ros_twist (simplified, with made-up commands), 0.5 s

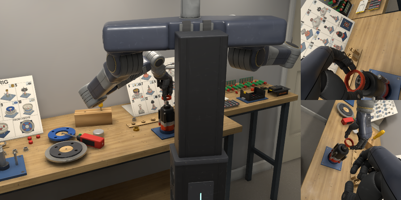R 477 -190 305, -1 -1 -100, -9 100 0, 7, tips 18 31 106, 18 63 108, 6 44 74, -10 40 66, -21 39 59. L 455 17 195, 0 -1 -100, -90 43 0, 40, tips 15 -17 124, 23 -73 125, 6 -73 125, -10 -42 56, -22 -41 51. Base. Camera -1024 219 743, 93 -8 -36, -9 -100 -2

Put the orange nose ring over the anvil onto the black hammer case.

right_twist: {linear: {x: 0.000, y: 0.000, z: 0.000}, angular: {x: 0.00, y: 0.00, z: 0.00}}
right_gripper: {position: 0.007}
right_thumb: {thumb_x: 0.000, thumb_y: 0.000, thumb_z: 0.000}
right_index: {index_x: 0.000, index_y: 0.000, index_z: 0.000}
right_middle: {middle_x: 0.000, middle_y: 0.000, middle_z: 0.000}
right_ring: {ring_x: 0.000, ring_y: 0.000, ring_z: 0.000}
right_little: {little_x: 0.000, little_y: 0.000, little_z: 0.000}
left_twist: {linear: {x: 0.006, y: -0.005, z: -0.056}, angular: {x: -0.01, y: 0.03, z: 0.00}}
left_gripper: {position: 0.026}
left_thumb: {thumb_x: 0.000, thumb_y: 0.000, thumb_z: 0.000}
left_index: {index_x: 0.000, index_y: 0.000, index_z: 0.000}
left_middle: {middle_x: 0.000, middle_y: 0.000, middle_z: 0.000}
left_ring: {ring_x: 0.000, ring_y: 0.000, ring_z: 0.000}
left_little: {little_x: 0.000, little_y: 0.000, little_z: 0.000}
cmd_vel: {linear: {x: 0.000, y: 0.000}, angular: {z: 0.000}}
